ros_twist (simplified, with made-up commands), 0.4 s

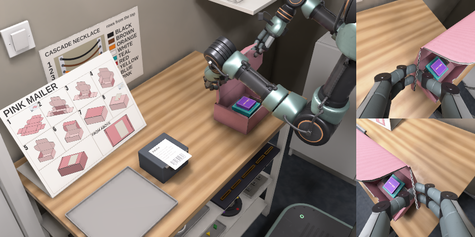R 487 -128 183, 31 47 -83, 65 -74 -18, 0, tips 0 -7 145, 12 6 145, -12 8 147. L 491 124 182, 29 -47 -83, -66 -73 18, 0, tips 0 7 145, 12 -6 146, -12 -8 146. Base. Camera -62 1018 927, 48 -59 -65, -78 -62 -1

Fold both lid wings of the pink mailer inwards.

right_twist: {linear: {x: -0.018, y: 0.035, z: -0.001}, angular: {x: 0.40, y: 0.21, z: -0.75}}
right_gripper: {position: 0.000}
right_thumb: {thumb_x: 0.000, thumb_y: 0.000, thumb_z: 0.000}
right_index: {index_x: 0.000, index_y: 0.000, index_z: 0.000}
right_middle: {middle_x: 0.000, middle_y: 0.001, middle_z: 0.002}
left_twist: {linear: {x: -0.021, y: -0.033, z: -0.001}, angular: {x: -0.38, y: 0.22, z: 0.76}}
left_gripper: {position: 0.000}
left_thumb: {thumb_x: 0.000, thumb_y: 0.000, thumb_z: 0.000}
left_index: {index_x: 0.000, index_y: 0.000, index_z: 0.000}
left_middle: {middle_x: 0.000, middle_y: -0.003, middle_z: 0.002}
cmd_vel: {linear: {x: 0.000, y: 0.000}, angular: {z: 0.000}}
